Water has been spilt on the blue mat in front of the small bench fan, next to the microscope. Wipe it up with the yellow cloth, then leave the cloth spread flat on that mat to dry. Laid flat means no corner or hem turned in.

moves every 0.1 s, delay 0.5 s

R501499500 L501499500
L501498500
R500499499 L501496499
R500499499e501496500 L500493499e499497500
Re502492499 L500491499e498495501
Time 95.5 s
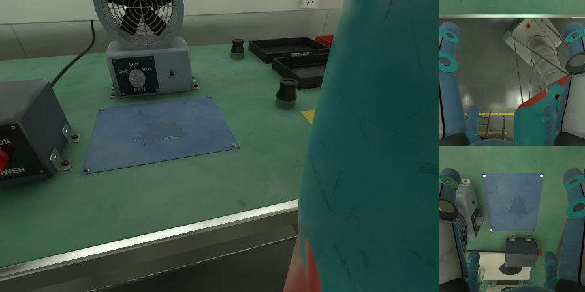C538 R502490349500600500450500414126t500427623i572500623m500572623r428500623e572454354 L446469269500600500551500586126t500573623i573500623m500427623r427500623e417428203

Re503491499 L501489500e499493501
Re502491500 L501487500e500491501
Re502490500 L501485500e500488501
Re502488500 L501483499e499486500
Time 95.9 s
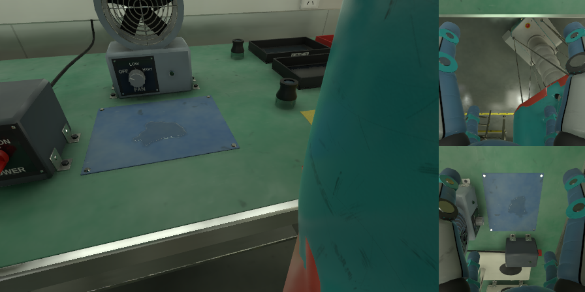C538 R502490349500600500450500414126t500427623i572500623m500572623r428500623e572454354 L446469269500600500551500586126t500573623i573500623m500427623r427500623e417428203

R501500499e502488500 L501481499e500484500
Re502488501 L501480499e500483500
Re502488501 L501479500e500482501
Re501487501 L500478500e500481501
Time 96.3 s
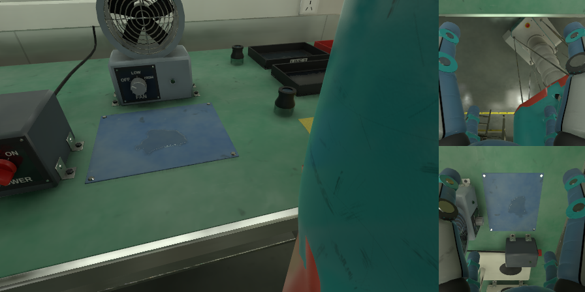C538 R502495349500600500450501414126t500427623i572500623m500572623r428500623e573455354 L446469269500600500551500586126t500573623i573500623m500427623r427500623e417430203

Re501488501 L500477500e500481500
Re501490501 L501477499e500481500
R500498499e500490501 L501477499e500481500
Re500490501 L501477500e500481500
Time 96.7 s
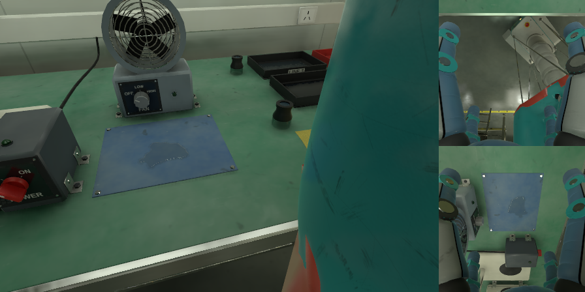C538 R502503349500600500450501414126t500427623i572500623m500572623r428500623e574458354 L446469269500600500551500586126t500573623i573500623m500427623r427500623e417432203

Re500491501 L501478500e500481501
Re501491501 L501479499e500481500
Re501492501 L500480499e500482500
Re500492501 L500481499e499484500
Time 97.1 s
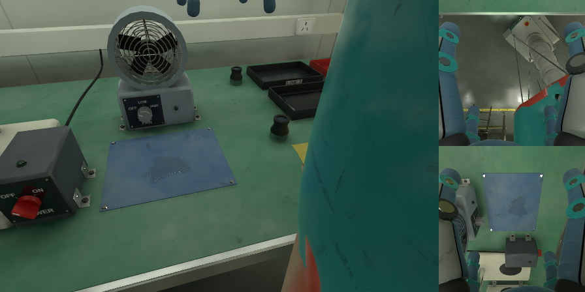C538 R502513350500600500450501414126t500427623i572500623m500572623r428500623e574462354 L446469269500600500551500586126t500573623i573500623m500427623r427500623e417432204

Re500492501 L500483500e499484501
Re500493500 L501485500e499486501
R501498499e500495500 L501488500e499489501
R501498499e501497500 L501490499e499492500
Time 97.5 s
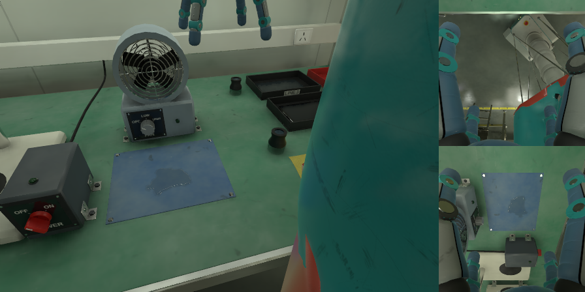C538 R502521349500600500450501414126t500427623i572500623m500572623r428500623e574467355 L446469269500600500551500586126t500573623i573500623m500427623r427500623e417433204

Re500497500 L501492499e499495499
L501494499
hold
L501497500
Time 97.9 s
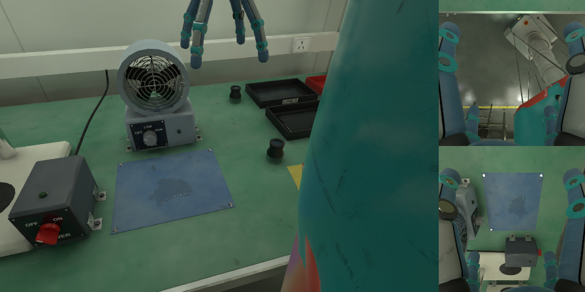C538 R502529349500600501450501414126t500427623i572500623m500572623r428500623e574471355 L446470269500600500551500586126t500573623i573500623m500427623r427500623e417434204

hold
hold
hold
R505501499t500501500i499500500m500499500r501500500
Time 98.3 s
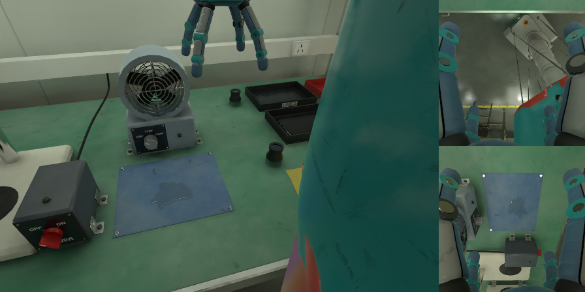C538 R502531349501600501450501414126t500427623i572500623m500572623r428500623e574472355 L446470269500600500551500586126t500573623i573500623m500427623r427500623e417433204

R511505498t500504500i497500500m500497500r503500500
R522512498500501501500t500507502i490500503m500490503r510500503
R532518497499502501500t500503500i498500500m500498500r502500500
R540523495499502500500t500503499i497500499m500497499r503500499
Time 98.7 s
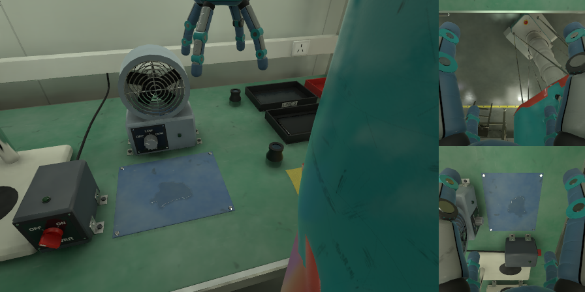C538 R502531349501600501450501414126t500427623i572500623m500572623r428500623e574472355 L446470269500600500551500586126t500573623i573500623m500427623r427500623e417433204

R544526494500502500500e492429484
R545528495500502500500t500503499i498500499m500498499r502500499e481439487
R545527495499503501500t500505500i496500500m500496500r504500500e485465491
R546528495499503501500i495500500m500495500r505500500
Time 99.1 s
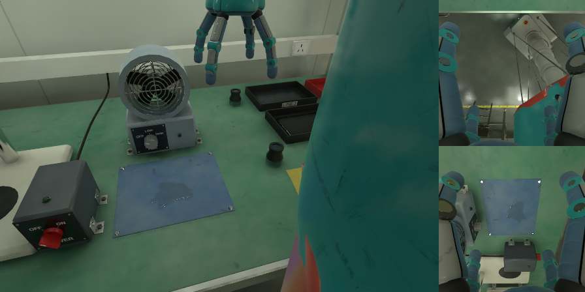C538 R509535349500600501449500414122t500432624i567500624m500567624r433500624e578467353 L446470269500600500551500586126t500573623i573500623m500427623r427500623e417433204

R545528496500502501500t500507500i492500500m500492500r508500500
R541530495500502500500t500506500i496500500m500496500r504500500
R537531495t500505500i496500500m500495500r505500500
R533532496t500504500i495500500m500495500r505500500
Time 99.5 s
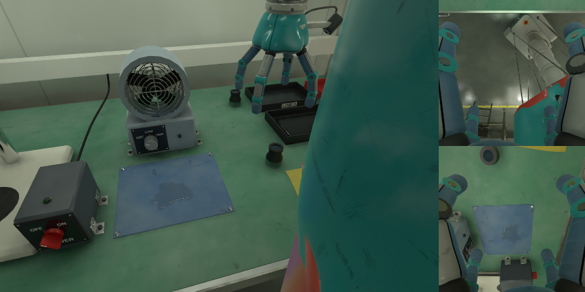C538 R527548347500600500447500415117t500435623i565500623m500565623r435500623e577442347 L446470269500600500551499586126t500573623i573500623m500427623r427500623e417433204

R530533497t500504500
R526533497t500501500i495500500m500495500r505500500
R523530497t500501500i495500500m500496500r504500500
R517521498t500502500
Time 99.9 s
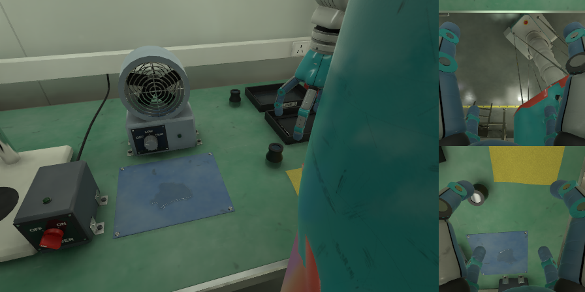C538 R545561345499600500444499417103t500443623i559500623m500559623r441500623e577441347 L446470269500600500551500586126t500573623i573500623m500427623r427500623e417433204

R511512499t500503500m500498500r502500500
R504505499t500501500i497500500m500497500r503500500
R501501499t500507500i487500499m500487499r513500499
R500499500t500502500i496500500m500496500r504500500
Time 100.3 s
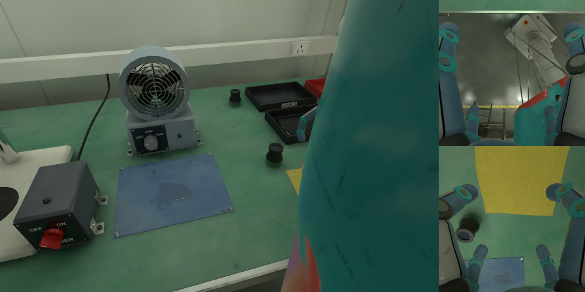C538 R558576344500600500444499417094t500446623i554500623m500553623r447500623e584454348 L446470269500600500551500586126t500573623i573500623m500427623r427500623e417433204

Rt500501500i503500500m500502500r498500500
R500499500t500498500
R500503500
R500508500
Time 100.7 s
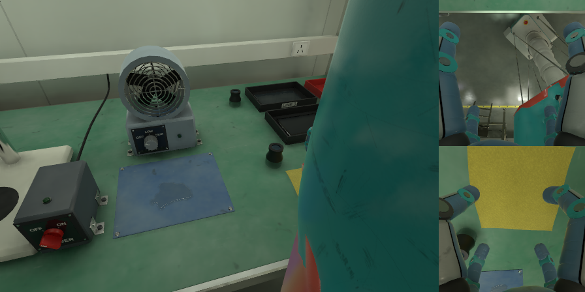C538 R562581343500600500444500417089t500448623i550500623m500550623r450500623e588460347 L446470269500600500551500586126t500573623i573500623m500427623r427500623e417433204

R500514501500501500500
R500519501
R499522500500502501500
R500522500
